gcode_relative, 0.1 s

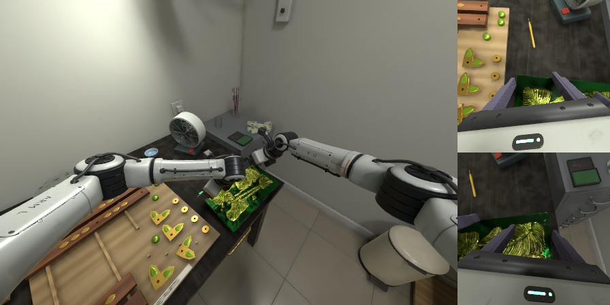R 673 -17 67, 33 41 -85, 64 -76 -12, 100. L 530 148 64, 33 43 -84, 90 -43 13, 100. Base. Camera 154 11 593, 75 10 -65, 14 -99 0

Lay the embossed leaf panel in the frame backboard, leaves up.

T1 G91 G1 X-0.4 Y-6.6 Z19.3 A0.0 B0.2 C-2.9 S96.0
T2 G91 G1 X6.5 Y-1.4 Z19.2 A-0.2 B-0.1 C-2.8 S95.9
